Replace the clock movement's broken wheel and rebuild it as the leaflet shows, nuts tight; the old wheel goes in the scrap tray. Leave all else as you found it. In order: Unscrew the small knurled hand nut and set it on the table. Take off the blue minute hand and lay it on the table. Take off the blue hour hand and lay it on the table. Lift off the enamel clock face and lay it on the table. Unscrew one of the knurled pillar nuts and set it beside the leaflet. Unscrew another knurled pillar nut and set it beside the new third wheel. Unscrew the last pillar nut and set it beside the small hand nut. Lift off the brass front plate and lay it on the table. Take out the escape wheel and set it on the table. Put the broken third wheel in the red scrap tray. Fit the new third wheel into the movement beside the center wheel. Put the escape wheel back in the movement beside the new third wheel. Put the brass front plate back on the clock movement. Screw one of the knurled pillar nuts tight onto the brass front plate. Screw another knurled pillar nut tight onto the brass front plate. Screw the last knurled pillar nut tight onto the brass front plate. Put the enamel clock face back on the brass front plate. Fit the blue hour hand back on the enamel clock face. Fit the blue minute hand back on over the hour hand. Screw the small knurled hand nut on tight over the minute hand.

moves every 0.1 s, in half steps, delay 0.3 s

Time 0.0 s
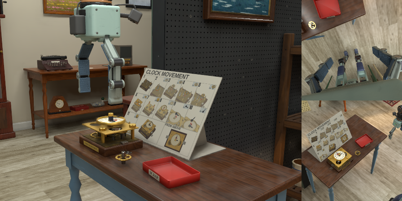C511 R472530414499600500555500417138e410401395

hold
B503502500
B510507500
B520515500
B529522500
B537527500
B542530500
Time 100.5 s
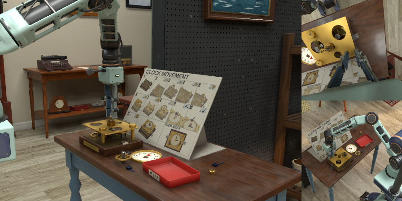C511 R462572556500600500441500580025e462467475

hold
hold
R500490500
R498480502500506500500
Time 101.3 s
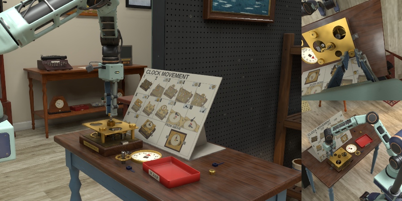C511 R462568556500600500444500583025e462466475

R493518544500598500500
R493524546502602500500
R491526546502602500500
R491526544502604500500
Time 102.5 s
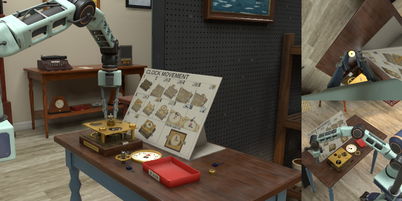C511 R457579584500600499600500499025e443477503

R498542514500534500500
R499534506
R500522502
R502514500
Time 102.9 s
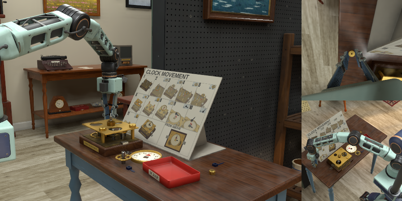C511 R456588591500600499585500447025e438487510

hold
hold
hold
R500502498500502500510
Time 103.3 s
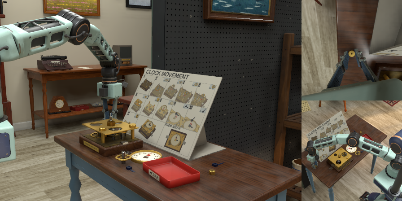C511 R456592592500600500584500446025e437491512

R500502498500502500509
hold
hold
hold
hold
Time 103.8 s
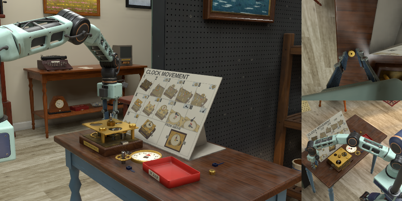C511 R456593591500600500583500445034e437491512

R500488502
R500474500
R500452498500502500500
R503436491500508500500
R512428474500536500500
R521434452500566500500
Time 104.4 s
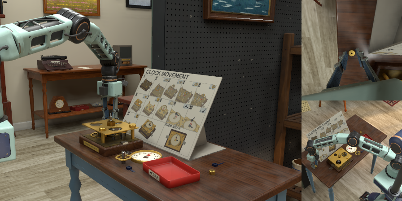C511 R456591592500600500583500445034e437489511

R530448436500588502500
R534466425498600502500
R536478421498606502500e503438455
R535478419498610502500e498440454
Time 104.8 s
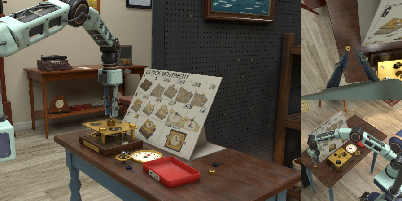C511 R459576586501600500565500424034e437475505

R535476419498608502500e491444459
R534478423498606500500e486450464
R534478423498608500500
R536478421500608502500
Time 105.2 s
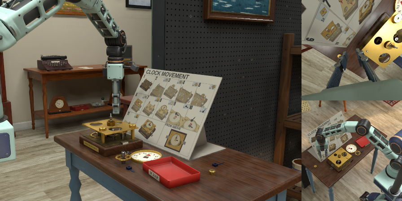C511 R465570571500600500501500400034e438460495

R538478421500608500500
R538478421498608500500
R534482423498606502500
R531494428498598502500
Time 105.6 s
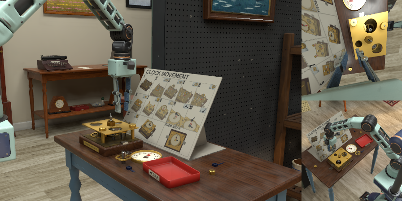C511 R474564551500600501420500439034e434449487

R524518447498572500500
R517536467498548500500
R508536485498524500500
R503524493
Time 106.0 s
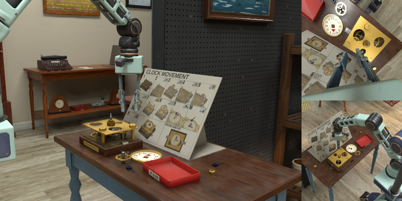C511 R482561534499600501401499515034e430443481

R498512498
hold
R500500502
hold
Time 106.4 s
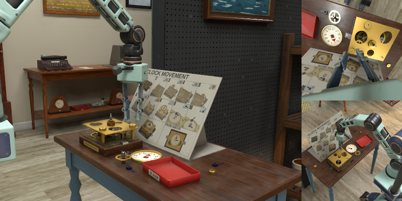C511 R484567530499600500407499537034e432444483

hold
hold
hold
R500504500
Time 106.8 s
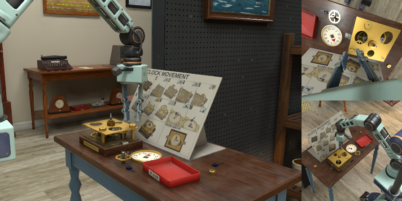C511 R484568530500600500407500537034e432445483

R500510500
R500518500
R500522500
R500518500
R500512500
hold
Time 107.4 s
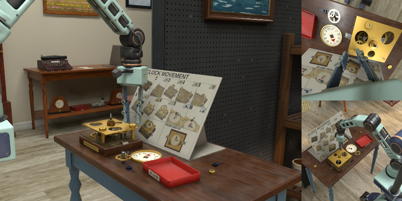C511 R484570530500600500407500537034e432446484

R500502500500500500481
hold
hold
hold
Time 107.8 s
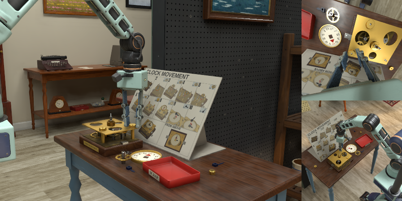C511 R484573530500600500407500537034e433447485

hold
hold
R500498500500492500500
R500498500500454500500e514496484
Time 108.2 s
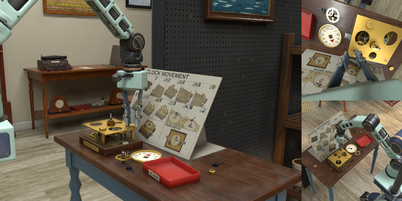C511 R484573530500600500407500537024e433447485

R500498500500412500500
R500498500500392500500
R500498500502390500500
R500498500502390500500
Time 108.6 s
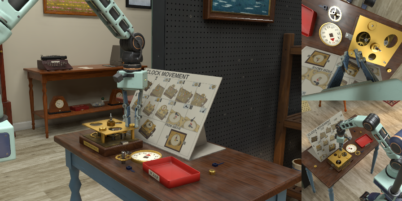C511 R484573530500600500403500523023e434447484

R500498500500390500500
R502498500500390498500e528502471
R502498500500390500500
R502498500500390500500
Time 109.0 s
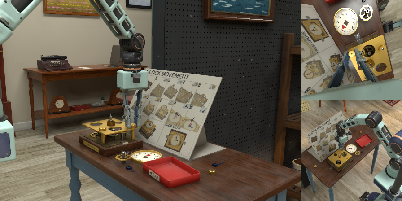C511 R484573530499600500418499443023e440447479

R502498500500390500500
R502498500500392500500
R502498502500390500500
R502498502500390500500
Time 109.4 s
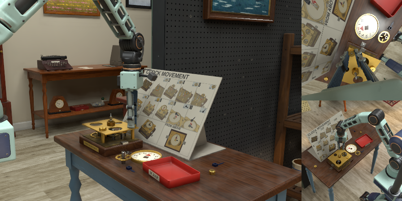C511 R484573530500600499478499402023e446448473

R502498502500388500500e530512471
R500498502502390498500
R500498502502390500500
R500498502500390500500
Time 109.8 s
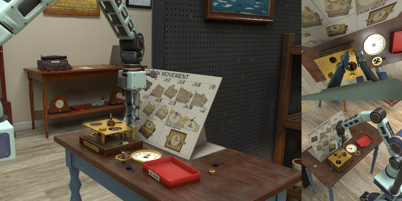C511 R484573529500600499566500425023e451449468

R500498502500390498500
R500498500500390498500e530520473
R500498500500390500500
R500498500500390500500
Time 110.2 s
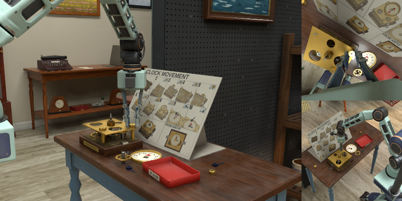C511 R484573529500600500599500489023e457452463

R500498500500388500500
R500498500500390500500
R500498500500392500500
R500498500500390500500e526530475
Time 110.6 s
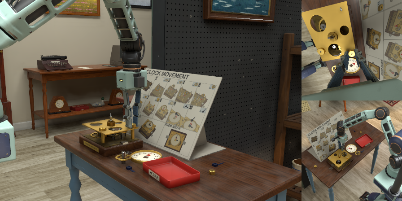C511 R484573530500600500566500575023e463457457

R500498500500396500500
R500498500500438500500
R500498500502480500500
hold
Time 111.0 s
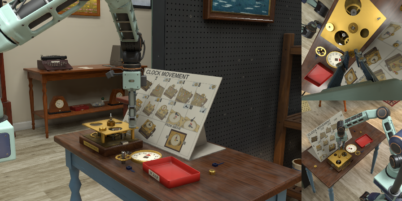C511 R484573530500600500488500599023e469463453

R500498500500500500500
hold
hold
R500498500500500500510
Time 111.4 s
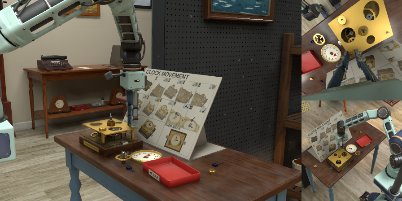C511 R484573530500600500461500592023e470465451

hold
hold
hold
R500500500500508500500
R500500500500546500500
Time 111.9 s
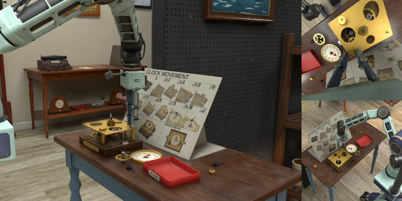C511 R484573530500600500461500592033e470465451

R500500500500588502500
R498500500500606502500e481476517
R500500500500610500500
R500502500500610500500
